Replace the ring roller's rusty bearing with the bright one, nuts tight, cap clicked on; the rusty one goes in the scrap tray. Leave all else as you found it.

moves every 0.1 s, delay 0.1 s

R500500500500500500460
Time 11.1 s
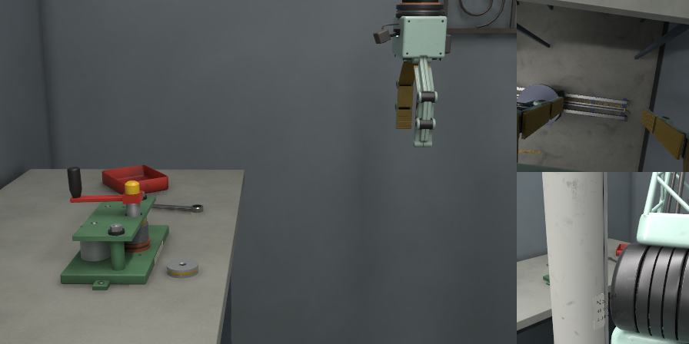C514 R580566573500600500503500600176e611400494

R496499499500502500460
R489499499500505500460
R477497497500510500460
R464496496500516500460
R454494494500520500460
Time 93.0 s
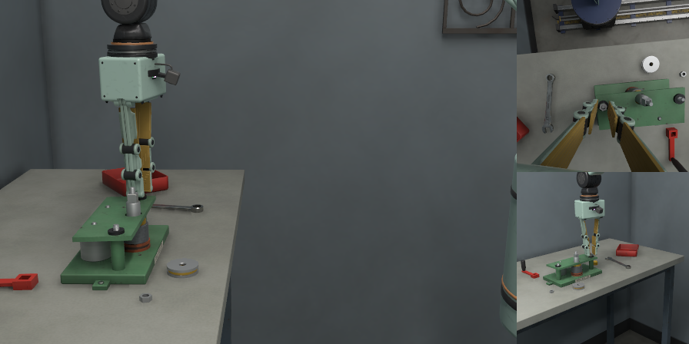C514 R445583551500600500474500403026e532420545

R500500500500532500500
R500500500500540500500
R500500500500541500500
R500500500500541500500
R500500500500541500500
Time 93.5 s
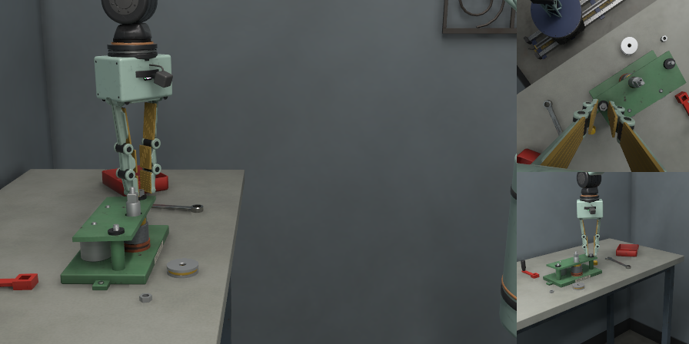C514 R445583551500600500422500437026e532420545

R500500500500541500500
R500500500500541500500
R500500500500541500500
R500500500500541500500
R500500500500541500500
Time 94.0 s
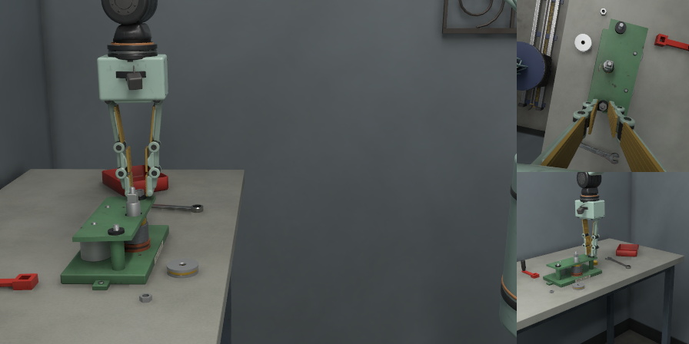C514 R445583551500600500401500510026e533420545

R500500500500541500500
R500500500500541500500
R500499500500540500500
R500500500500541500500
R500500500500541500500
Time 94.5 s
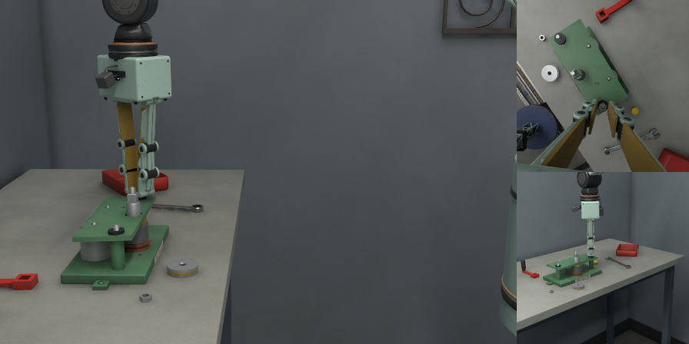C514 R445583551500600500436500577026e533420545

R500500500500541500500
R500500500500541500500
R500500500500541500500
R500500500500541500500
R500500500500541500500
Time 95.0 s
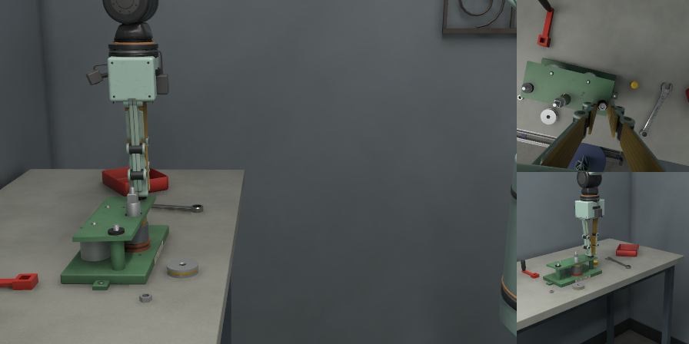C514 R445583551500600500509500600026e533420545

R500500500500541500500
R500500500500541500500
R500500500500541500500
R500499500500541500500
R500500500500540500500
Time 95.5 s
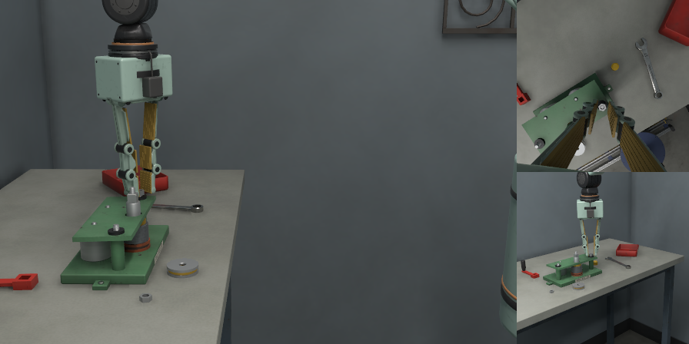C514 R445583551500600500576500564026e533420545

R500501500500540500500
R500500500500541500500
R500500500500541500500
R500500500500541500500
R500500500500541500500
